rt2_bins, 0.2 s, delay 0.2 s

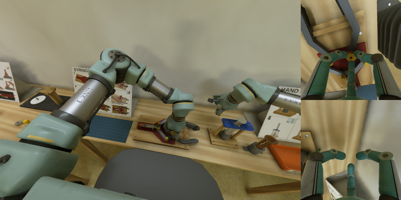R 572 -324 120, 44 -8 -89, 80 -42 43, 29, tips 0 -22 133, 19 11 132, -19 11 133. L 391 -63 57, 0 0 -100, -97 -25 0, 18, tips 0 17 146, 13 -10 145, -16 -7 146. Base. Camera 107 11 579, 70 12 -71, 17 -98 0

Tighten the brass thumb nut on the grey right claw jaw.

0 128 128 128 128 128 128 203 128 128 128 128 128 128 128 128 128 128 128 128 128 128 92 222 128 127 127 127 129 127 129 129 126 128 128 128
